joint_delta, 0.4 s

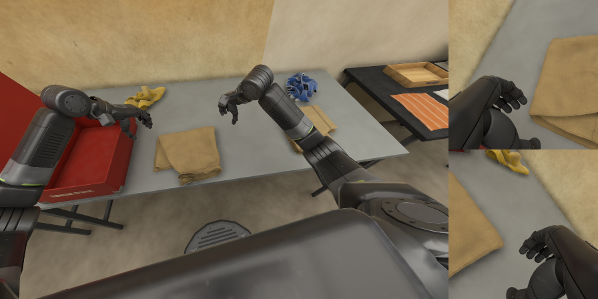R joints 46 31 -34 107 42 -89 21, 513 -150 160, -2 0 -100, 93 37 -2, 54, tips 15 12 124, 21 82 126, 4 82 125, -12 83 122, -27 83 109. L joints 51 40 -37 97 67 -79 -10, 520 194 161, -2 1 -100, -69 72 2, 55, tips 15 -12 124, 21 -82 125, 4 -82 125, -13 -83 122, -27 -83 109. Torso joints 317. Base. Head -14 54. Camera 74 -18 596, 54 -14 -83, -25 -97 1

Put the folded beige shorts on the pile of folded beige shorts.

R531393438362390523567502t500499500i500501500m500501500r500501500l500502500 L526407448389389529569502t500501500i500499500m500499500r500499500l500498500 B500500500
